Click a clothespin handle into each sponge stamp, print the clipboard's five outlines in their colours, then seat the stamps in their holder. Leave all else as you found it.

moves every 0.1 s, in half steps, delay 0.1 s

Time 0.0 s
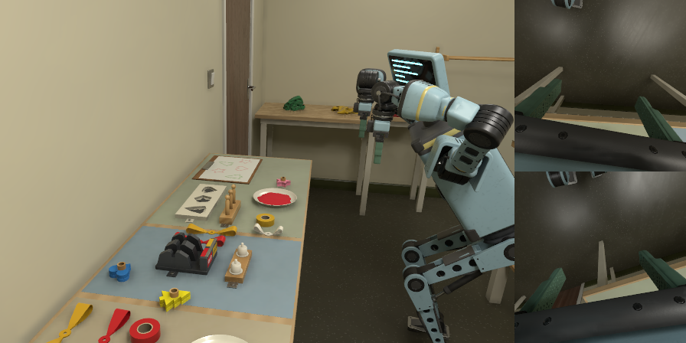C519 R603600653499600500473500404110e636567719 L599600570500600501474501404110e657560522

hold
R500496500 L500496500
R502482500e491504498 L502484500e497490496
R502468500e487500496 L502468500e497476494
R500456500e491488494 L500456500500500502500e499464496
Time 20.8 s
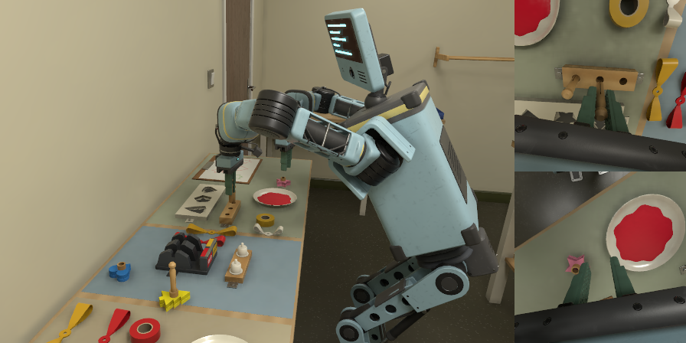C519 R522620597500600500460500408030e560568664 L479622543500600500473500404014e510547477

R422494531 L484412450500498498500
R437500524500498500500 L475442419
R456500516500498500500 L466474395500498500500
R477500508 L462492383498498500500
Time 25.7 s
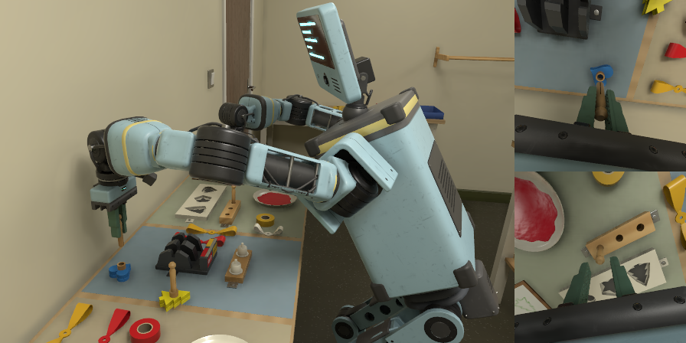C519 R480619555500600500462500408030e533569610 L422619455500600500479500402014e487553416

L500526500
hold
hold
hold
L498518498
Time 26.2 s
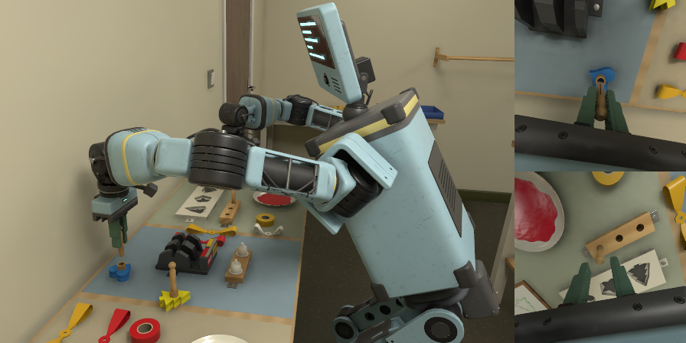C519 R480618555500600500462500408030e533569610 L422623455500600500479500402014e486556415

L495534497
L495534497
L498524500
L500516500
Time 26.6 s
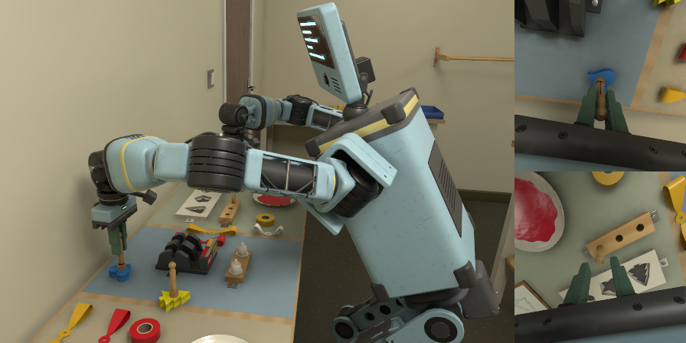C519 R480619555500600500462500408030e533569610 L421629455500600500479500402014e485558416

L500516500
L500518500
L500518500
L500522500
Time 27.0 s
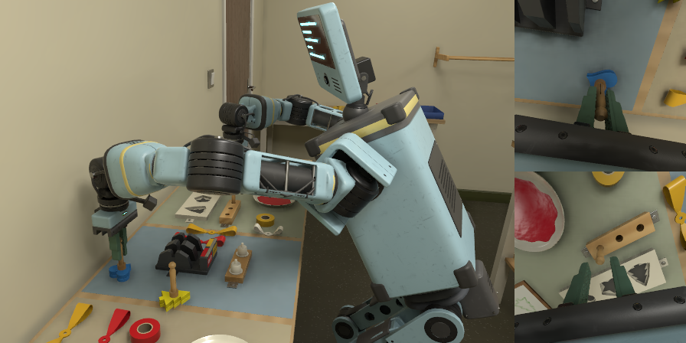C519 R480618555500600500462500408030e533569610 L421632455500600500479500402014e484559416

L500530498
hold
hold
hold
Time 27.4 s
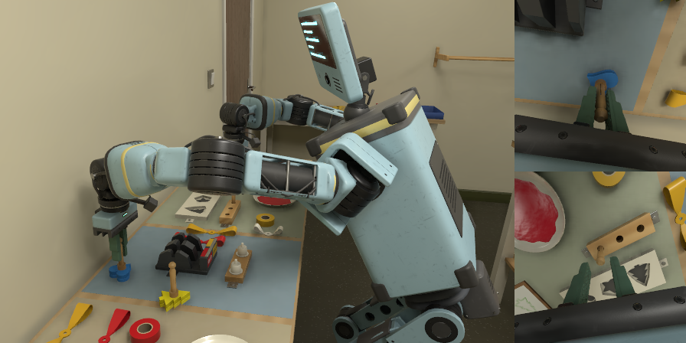C519 R480618555500600500462500408030e533569610 L421632455499600501479500402014e484559416

R492520501
R489542504
R491558504
R494560501
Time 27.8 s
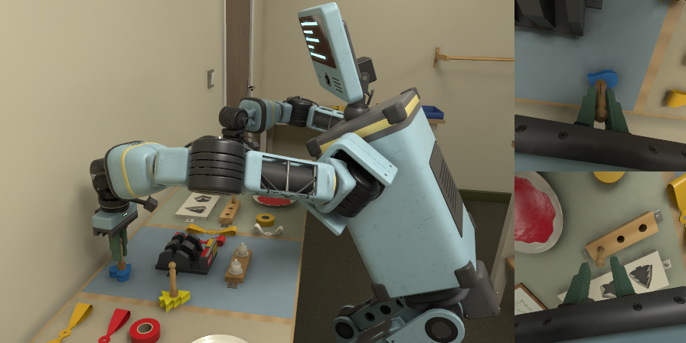C519 R480623555500600500462500408030e532572610 L421632455499600501479500402014e484559416

R498556498
R496544499
R496524501
hold
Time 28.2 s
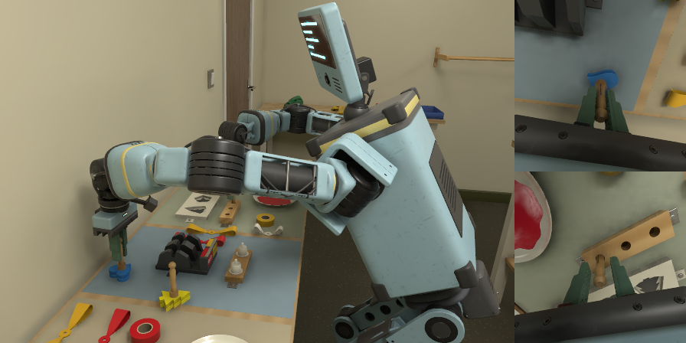C519 R479634555500600500462500408030e532578611 L421632455499600501479500402014e484559416

hold
R496500499500500500470
hold
hold
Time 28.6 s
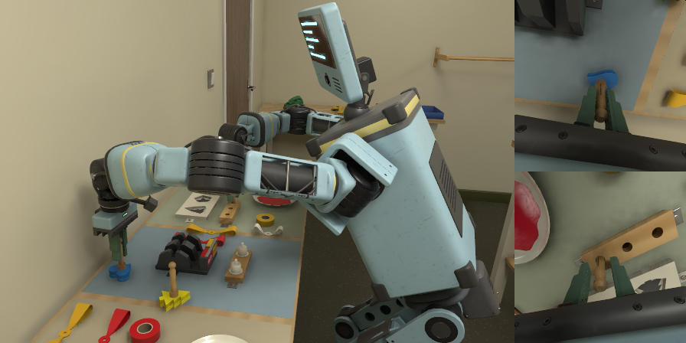C519 R479635556500600500462500408027e532578611 L421632455499600501479500402014e484559416

hold
hold
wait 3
R494504499
hold
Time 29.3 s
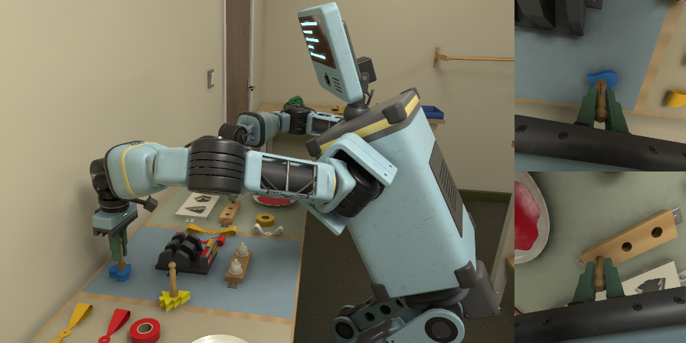C519 R479635555500600500462500408013e532578611 L421632455499600501479500402014e484559416

hold
hold
R496480501 L502502498
R499456504 L502474498
R514434522 L500430500
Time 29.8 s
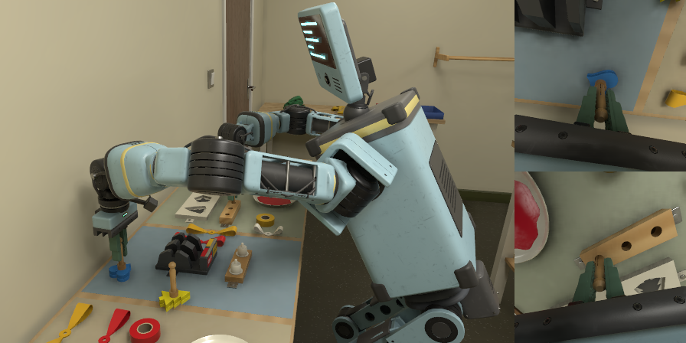C519 R479634556500600500462500408013e532577611 L421632455500600500479500402014e484559416

R534430542 L502394502
R552450570 L515384503
R563478588e565486583 L529394503
R571496596e575496585 L557426501
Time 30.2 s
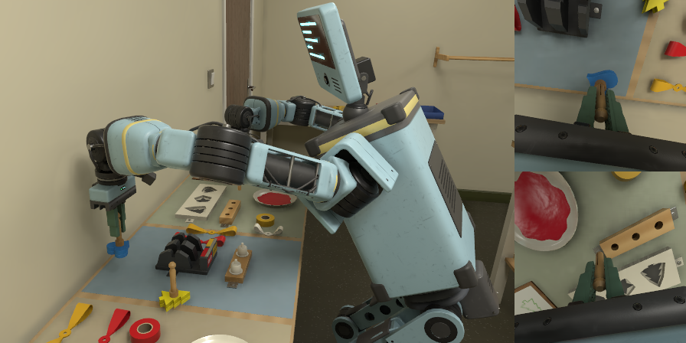C519 R485621564500600500462500408013e538571619 L422613455500600500479500402014e488552415

R573500596e583504582 L582460503
R573500596e588508575 L578484502
R571502596500498498500e594508568 L557498501
R570502599e599508561 L529502503e509512482
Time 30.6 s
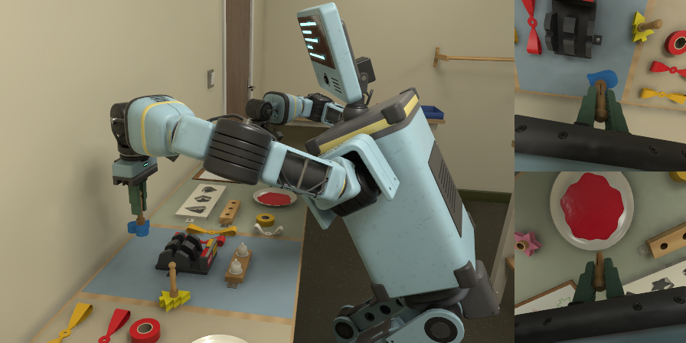C519 R501620585500600500462500408013e556571638 L436602456499600500479500402014e496549407

R569502597e601510552
R566502589502500500500e597510541
R560506578e587510530
R541516555
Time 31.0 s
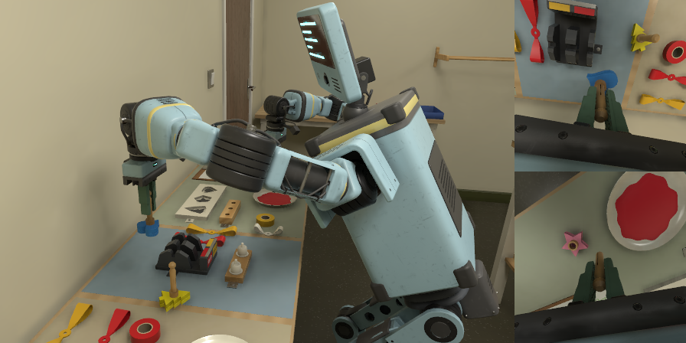C519 R515620606500600500463500407013e578573650 L440602456500600500479500402014e497550404

R522522528 L500502500
R508516511
hold
hold
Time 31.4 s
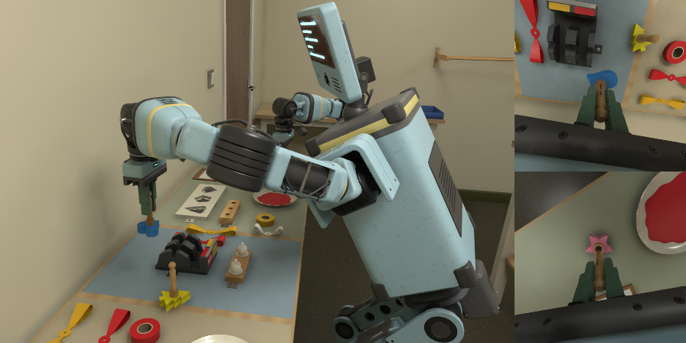C519 R522623614500600500463500407013e587576653 L440602456500600500479500402014e497550404

R500500500
hold
R500500502
R502500502
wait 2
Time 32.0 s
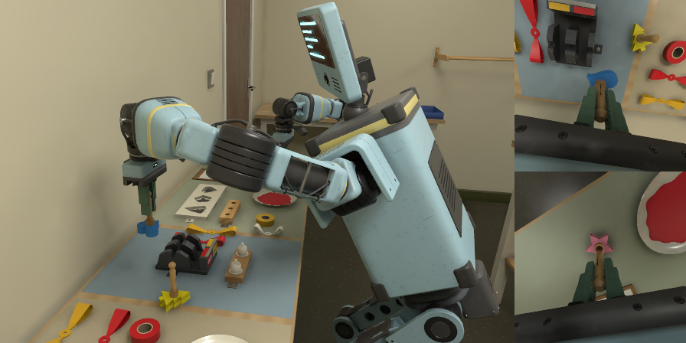C519 R522623614500600500463500407013e588576653 L440602456500600500479500402014e497550404

hold
R500518500
R502532500
R502532500
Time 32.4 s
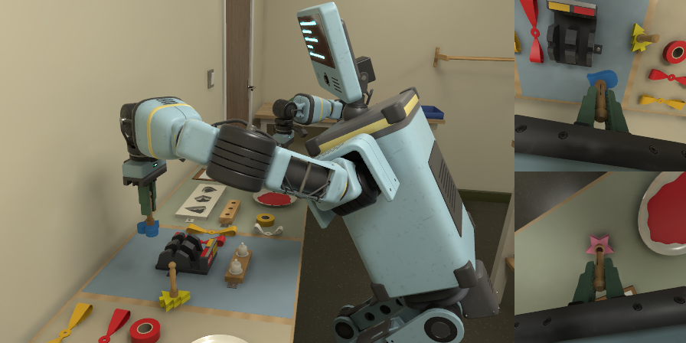C519 R522626614500600500463501407013e588576653 L440602456500600500479500402014e497550404

R500522500
R500518500
R500516500
R500516500
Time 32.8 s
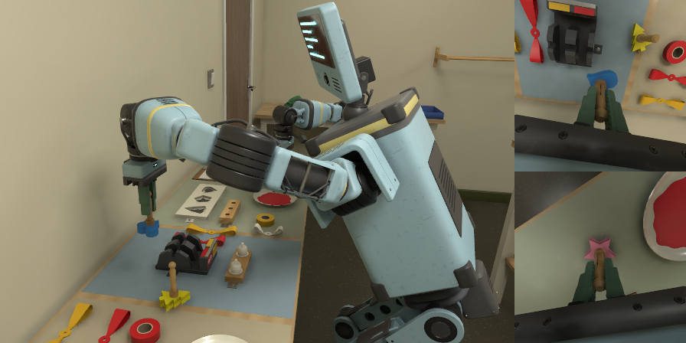C519 R522631614500600500463500407013e588579653 L440602456500600500479500402014e497550404

R500516500
R500522500 L500500500
R500526500
hold
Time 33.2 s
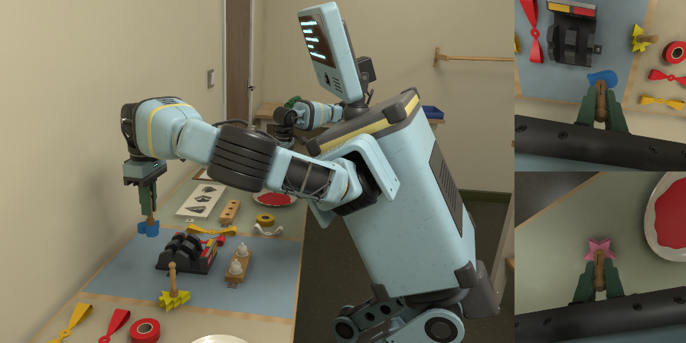C519 R522632614499600501463500407013e588579653 L441602456500600500479500402014e497550404

hold
hold
R500504502
R500480500
R498444490500504498500e491472498
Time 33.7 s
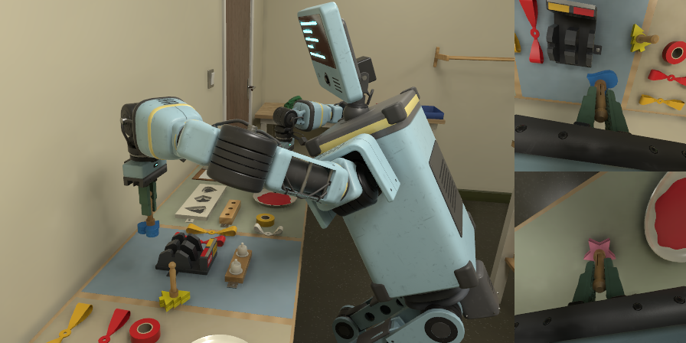C519 R522632614500600500463500407013e588580653 L440602456500600500479500402014e497550404

R495420474500506500500e478462494
R490430445500516500500e459464485
R482452418500524500500e439466479
R479476400500528500500
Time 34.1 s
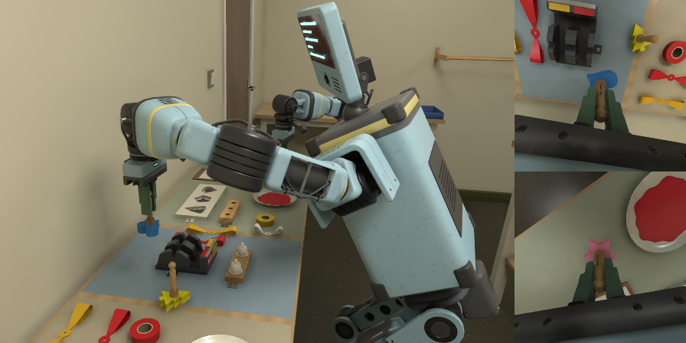C519 R521618608500600500457500410013e584573651 L440602456500600500479500402014e497550404

R478492394500530500500
R479500400500530500500
R481502412498528500500
R485502434498520500500e449486467
